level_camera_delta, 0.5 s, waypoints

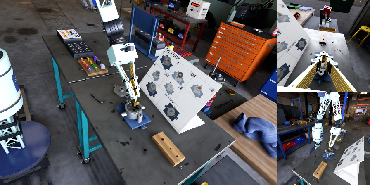R 57 502 642, 41 71 -58, -82 0 -58, 11. Base. Camera 631, 10 61 79, 99 -16 0

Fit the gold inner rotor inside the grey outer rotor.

R500510499500500500489 B500500500
